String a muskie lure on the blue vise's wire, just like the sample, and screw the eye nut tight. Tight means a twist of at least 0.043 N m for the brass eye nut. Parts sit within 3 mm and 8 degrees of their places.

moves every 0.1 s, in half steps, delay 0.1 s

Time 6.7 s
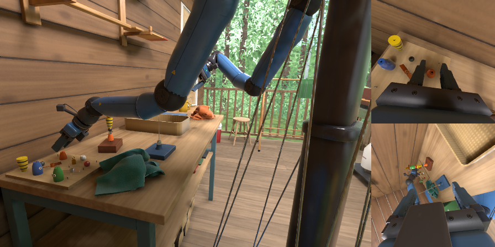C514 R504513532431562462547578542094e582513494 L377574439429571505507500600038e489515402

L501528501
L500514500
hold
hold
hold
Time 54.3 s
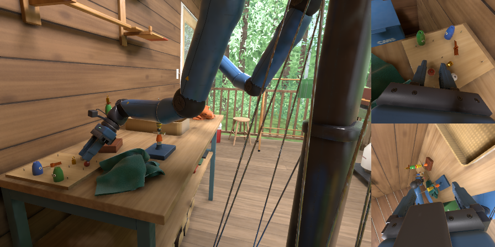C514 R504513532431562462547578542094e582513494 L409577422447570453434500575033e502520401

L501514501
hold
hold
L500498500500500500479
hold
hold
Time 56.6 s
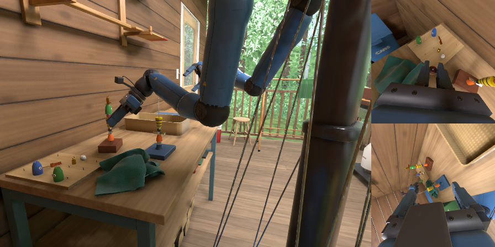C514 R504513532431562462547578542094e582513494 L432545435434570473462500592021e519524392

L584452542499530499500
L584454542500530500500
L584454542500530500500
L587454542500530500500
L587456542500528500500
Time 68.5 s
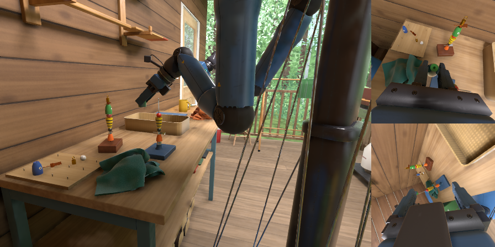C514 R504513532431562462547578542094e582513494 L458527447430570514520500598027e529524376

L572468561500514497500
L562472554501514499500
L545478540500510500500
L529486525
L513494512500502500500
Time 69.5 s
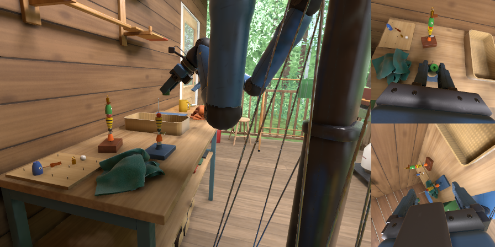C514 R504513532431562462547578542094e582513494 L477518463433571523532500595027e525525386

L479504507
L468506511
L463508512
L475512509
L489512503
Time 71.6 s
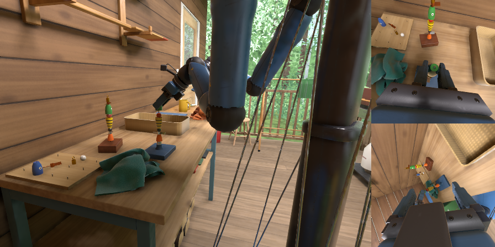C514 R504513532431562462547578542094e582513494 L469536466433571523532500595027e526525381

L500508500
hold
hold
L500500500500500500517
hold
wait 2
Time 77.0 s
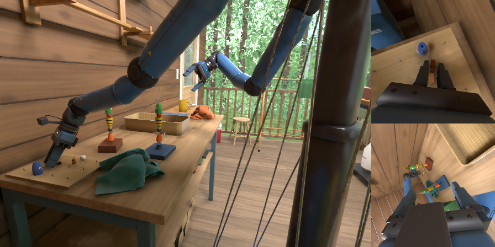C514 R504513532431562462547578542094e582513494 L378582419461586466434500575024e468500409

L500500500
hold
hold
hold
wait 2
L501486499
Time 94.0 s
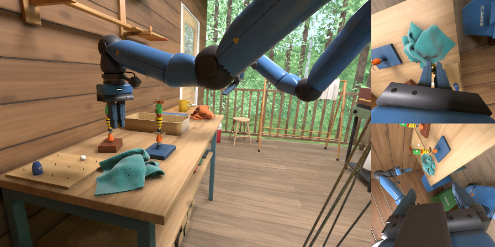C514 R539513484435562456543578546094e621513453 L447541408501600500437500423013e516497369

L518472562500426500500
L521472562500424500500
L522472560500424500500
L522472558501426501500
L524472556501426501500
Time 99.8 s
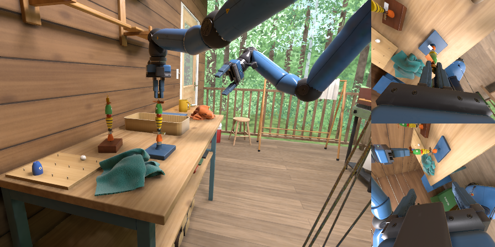C514 R539513484435562456543578546094e621513453 L472526466500600500595500531013e522470403

hold
hold
hold
L501500501500546500500
L501500501500592500500
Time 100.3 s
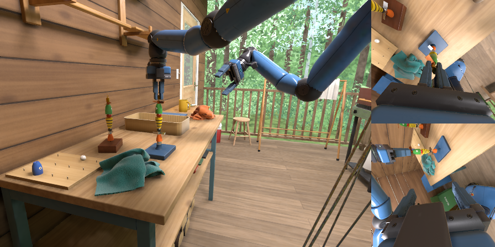C514 R539513484435562456543578546094e621513453 L471527465500600500595500531013e522470403

L501500501501606501500
L501500501501608501500
L501498501500608500500
L501498501500608500500
L501498501500608500500
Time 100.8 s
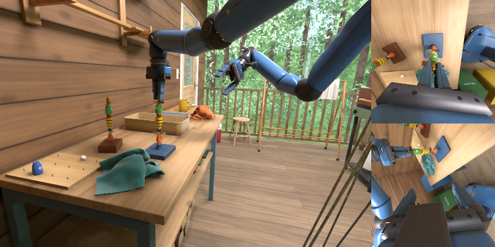C514 R539513484435562456543578546094e621513453 L472527465500600500580500440013e522471403

L501498501500608500500
L500498503500608500500
L500498503500608500500
L500498503501610501500
L500498503501610501500
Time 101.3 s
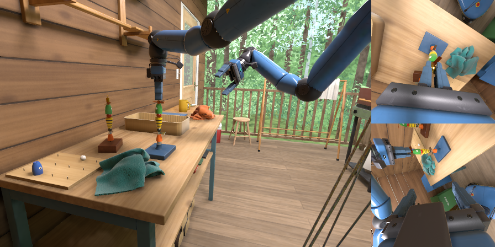C514 R539512484435562456543578546094e621513453 L472527465500600500489500401013e522470403

L500498503500608500500
L500498503500608500500
L500498503501608499500
L500500503501608499500
L501500504501608501500
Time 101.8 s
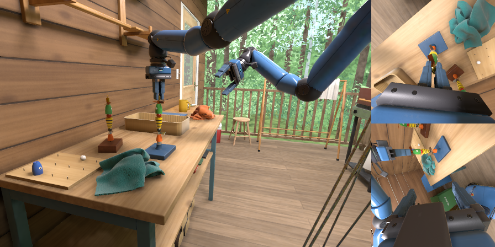C514 R539512484435562456543578546094e621513453 L472527465500600500409500458013e522470403

L501498504501610501500
L501498504500610500500
L503498503500608500500
L503498503500608500500
L503498503500608500500
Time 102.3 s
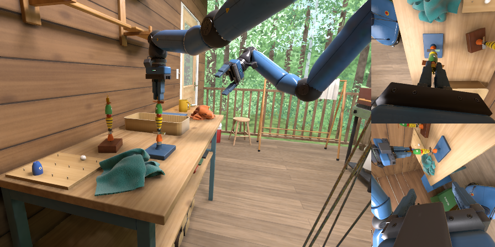C514 R539513484435562456543578546094e621513453 L471527465500600499424500565013e522470403

L503498503501608499500
L503498503501608499500
L503498503500610500500
L503498503500606500510
L503498503500586500509
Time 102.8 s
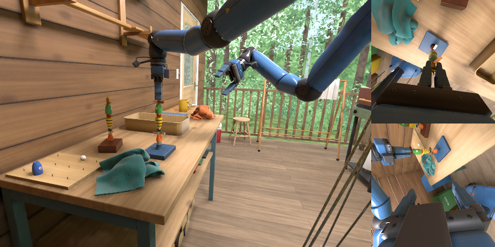C514 R539513484435562456543578546094e621513453 L471527465500600499507501600013e522470403

L503498503501562499500
L503498503501534499500
L500498500500504500500
L499500499500456500500
L499500499500412500500
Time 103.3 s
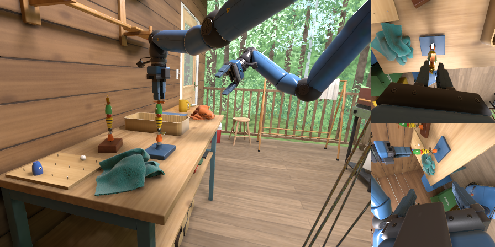C514 R539513484435562456543578546094e621513453 L472527466500600500548500588022e522469404

L499500499500392500500
L501498499500390500500
L501498499500390500500
L500500500500390500500
L500500500500392500500
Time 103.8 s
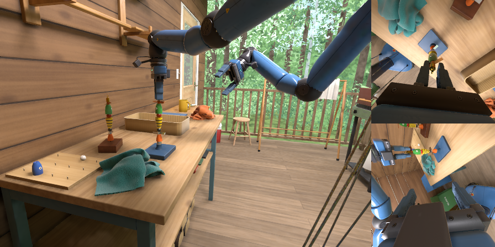C514 R539513484435562456543578546094e621513453 L472527466500600500461500592022e522470403

L501498499500392500500
L501500499500390500500
L500500500499390499500
L500498500499390499500
L500498500500390500500
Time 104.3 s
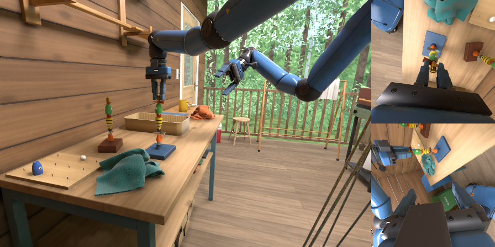C514 R539513484435562456543578546094e621513453 L472527466501600500401501512022e522470403

L501500499500392500500
L501500499500392500500
L500500500500390500500
L500500500500390500500
L500498500500390500500
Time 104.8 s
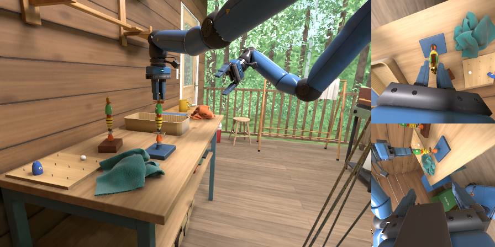C514 R539513484435562456543578546094e621513453 L472527466500600500439500421022e522470403

L500498500500390500500
L500498500500392500500
L501500499500392500500
L501500499500390500500
L500500500500390500500
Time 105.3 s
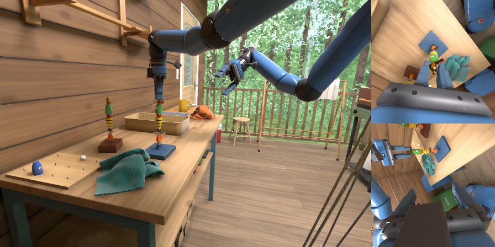C514 R539513484435562456543578546094e621513453 L472527466500600500547500412022e522470403

L500498500500390500500
L500498500500390500500
L500500500500392500500
L500500500500394500486
L501498499500412500500
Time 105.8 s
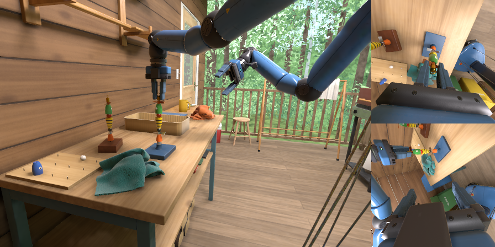C514 R539513484435562456543578546094e621513453 L472527466500600500599500486022e522470403

L501498499500438500500
L501500499500466500500
hold
L503500500
hold
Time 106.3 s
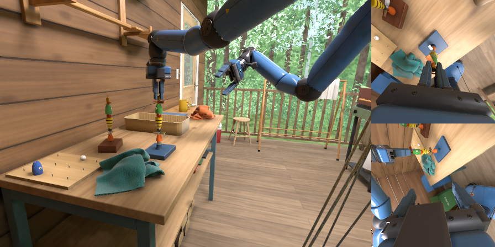C514 R539513484435562456543578546094e621513453 L471527466500600500593500536013e522470403

L503500500500500500494
hold
hold
L503500500500548500500
L503500500500594500500
L503500500500608500500
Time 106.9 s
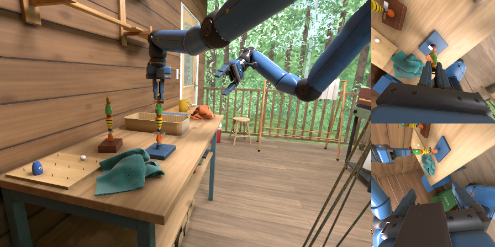C514 R539513484435562456543578546094e621513453 L471527466500600500598500522013e522470403

L501500499500610500500
L500500500500610500500
L500500500500610500500
L500500500500610500500
L499500501500610500500
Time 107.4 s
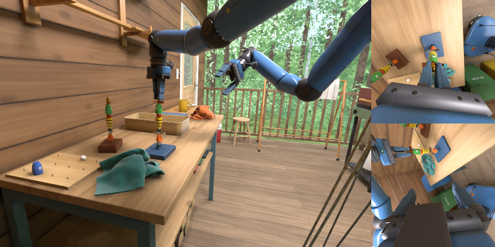C514 R539512484435562456543578546094e621513453 L472527465500600500568500427013e522470403

L499500501500610500500
L499500501501608501500
L499500501500608500500
L499500504500610500500
L499500504501610501500
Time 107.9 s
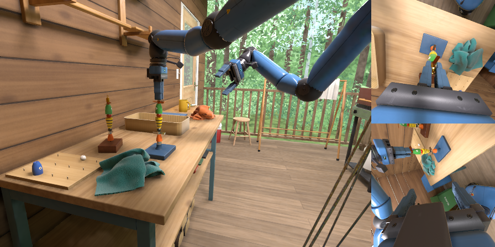C514 R539512484435562456543578546094e621513453 L472527465500600500471500404013e522470403

L499500504503610500500
L499500504500610500500
L500500506500610500500
L500500506501610499500
L500500506501610499500
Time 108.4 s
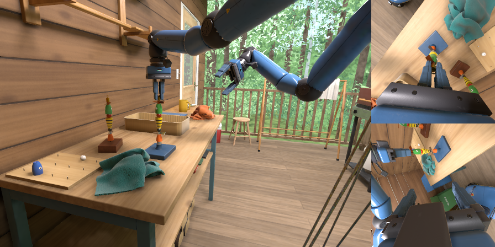C514 R539512484435562456543578546094e621513453 L472527465500600500403500477013e522470403

L500500506500610500500
L503500506500610500500
L503500506501610499500
L503500506501610499500
L504500504500610500500
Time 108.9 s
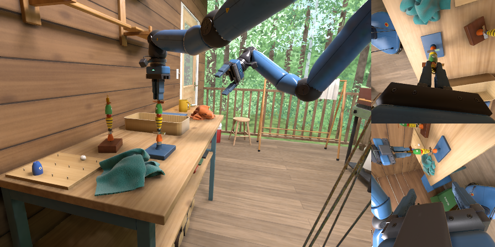C514 R539512484435562456543578546094e621513453 L471527465500600499431501572013e522470403

L504500504500610500500
L504500504500610500500
L504500504500606500510
L506498503500588500508
L506498503500564500500
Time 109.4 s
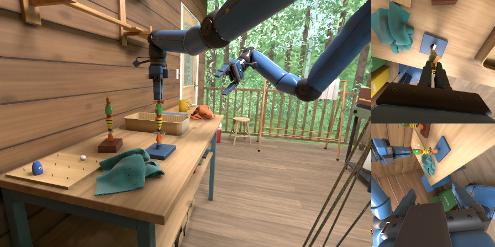C514 R539513484435562456543578546094e621513453 L471527465500600499527501596013e522470403

L501500501500534500500
L500500500500502500500
L499498499500454500500
L499498499500412500500
L499500499500394500500
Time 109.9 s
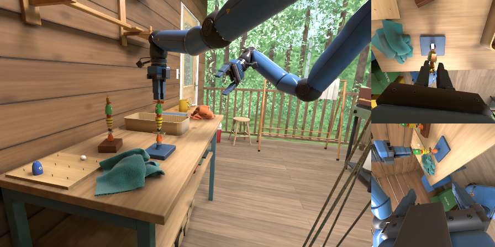C514 R539513484435562456543578546094e621513453 L472527466500600499533501595021e522470404

L501500499500390500500
L503498500500390500500
L503498500500392500500
L500500500500392500500
L499500499500390500500
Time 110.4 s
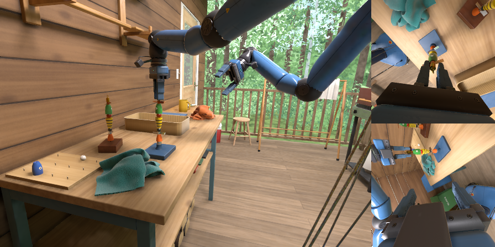C514 R539513484435562456543578546094e621513453 L472527466500600500443500582021e522470403

L499498499500390500500
L501500499500390500500
L501500499500390500500
L501500501500390500500
L500498500500392500500
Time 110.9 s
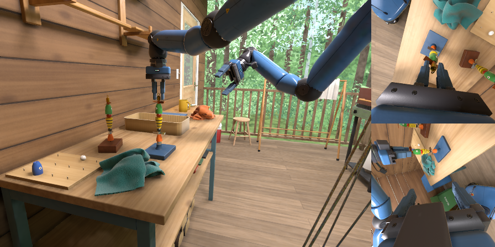C514 R539513484435562456543578546094e621513453 L472527465500600500400500492021e522470403

L500498500500392500500
L500500500500390500500
L500500500500390500500
L501498499500390500500
L501498499500392500500
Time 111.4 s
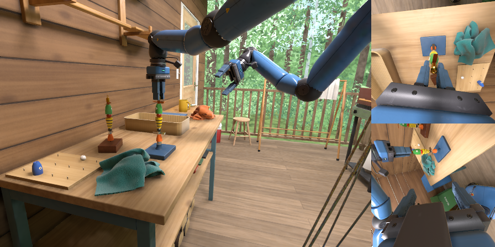C514 R539513484435562456543578546094e621513453 L472527466500600500456500410021e522470403

L500500500500392500500
L500500500500390500500
L500498500500390500500
L501500499500390500500
L500500500501390501500
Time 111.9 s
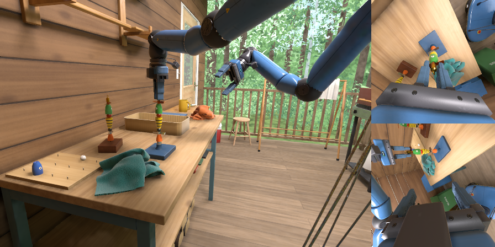C514 R539513484435562456543578546094e621513453 L472527466500600500556500417021e522470403

L500500500500390500500
L500498500500392500500
L500498500500396500487
L501500499500414500500
L501498499500436500500
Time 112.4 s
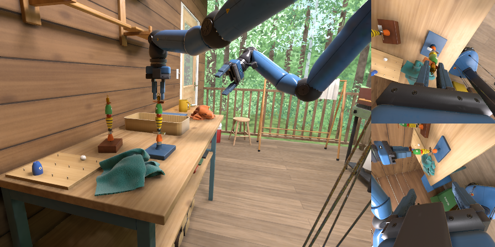C514 R539513484435562456543578546094e621513453 L472527466500600500600500505021e522470403

L501500499500466500500
L503500500500490500500
hold
L503500500500500500494
hold
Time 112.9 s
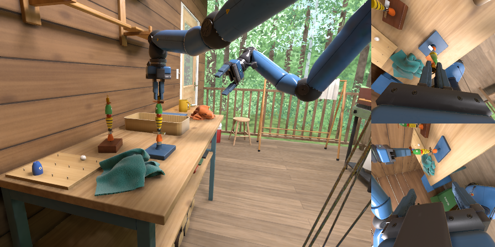C514 R539513484435562456543578546094e621513453 L471527466499600500594500534013e522470403

hold
L503500500500546500500
L503500500500592500500
L503500500500608500500
L501500499500610500500
L501500499500610500500
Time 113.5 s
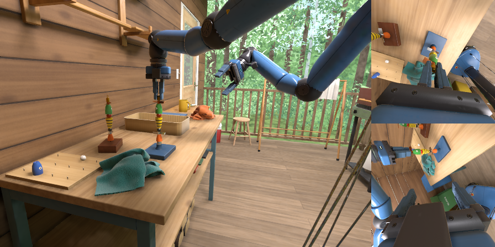C514 R539513484435562456543578546094e621513453 L472527466500600500598501480013e522471403

L500500500500610500500
L500500500500610500500
L499500501500608500500
L499500501500608500500
L499500501501610501500
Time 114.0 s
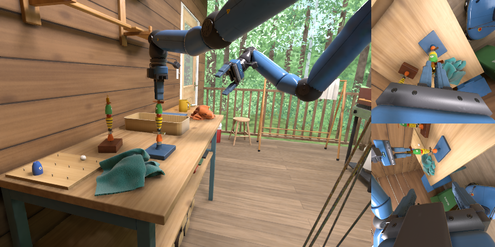C514 R539512484435562456543578546094e621513453 L472527465500600500532500405013e522470403

L497498503501610501500
L497498503500610500500
L499498504501610501500
L499498504501608501500
L499498504501608501500
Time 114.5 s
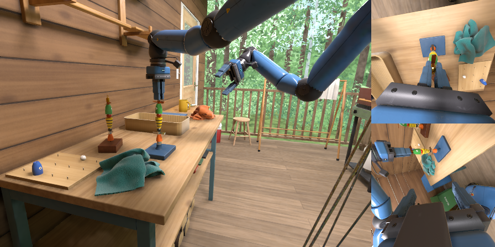C514 R539512484435562456543578546094e621513453 L472527465501600500434500425013e522470403

L500498506500610500500
L500498506500610500500
L500498506503610500500
L502498507503610500500
L503498506500610500500
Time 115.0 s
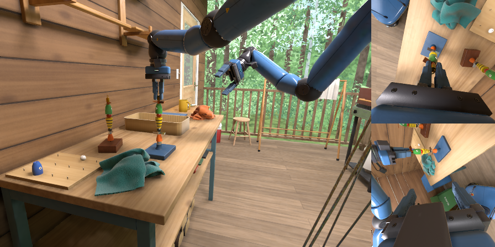C514 R539512484435562456543578546094e621513453 L471527465500600499402501518013e522470403

L503498506500610500500
L503498506501610499500
L504498504501610499500
L504498504503610500500
L504498504501608499500
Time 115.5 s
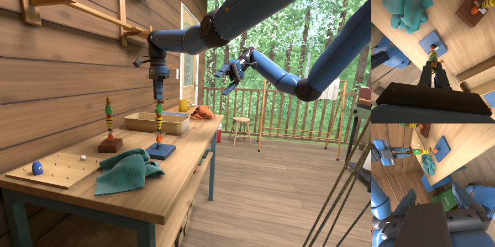C514 R539513484435562456543578546094e621513453 L471527465500600499466501594013e521469403

L504498504500606500510
L506498503500588500509
L506498503500564500500
L501498501500534500500
L500500500500502500500
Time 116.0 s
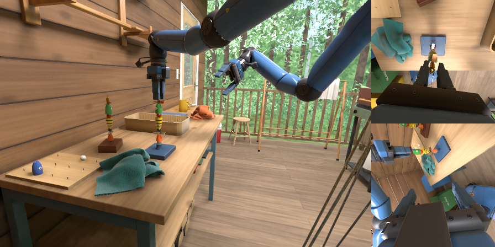C514 R539513484435562456543578546094e621513453 L472527466500600499553501585023e522469404

L499500499501454499500
L500500497501412499500
L500500497500394500500
L500500500499390501500
L501498501500390500500
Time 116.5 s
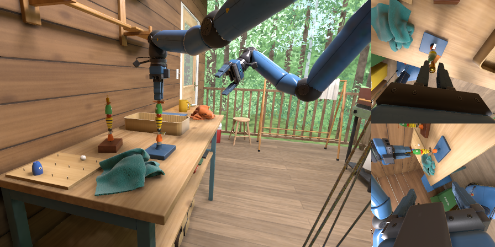C514 R539513484435562456543578546094e621513453 L472527465500600500502500600022e522470403

L501498501500392500500
L501500499500390500500
L500498500500390500500
L501500499500390500500
L500498500500392500500
